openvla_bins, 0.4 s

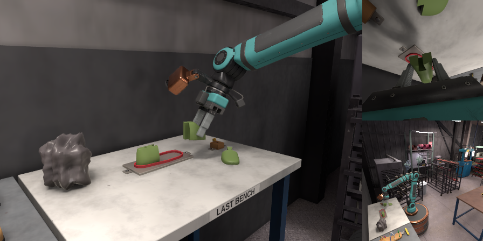R 50 30 797, -44 90 4, 31 20 -93, 48. Camera 287, -1 -98 -20

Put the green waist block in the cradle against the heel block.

87 123 126 128 74 116 90
